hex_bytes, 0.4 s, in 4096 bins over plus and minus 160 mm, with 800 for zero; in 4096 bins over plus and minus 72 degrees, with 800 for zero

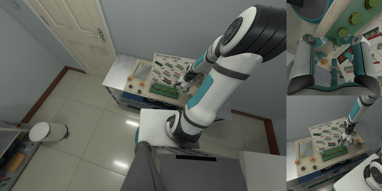R 327 749 401, 0 100 0, 50 0 87, 66, tips 0 -41 147, 38 -12 146, 24 33 146, -24 33 147, -38 -12 147. Base. Camera 919, 0 91 40, 100 0 0

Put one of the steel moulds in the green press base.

35D9048267FC8057F0957800800800800800800800800800800800800800800800800800800
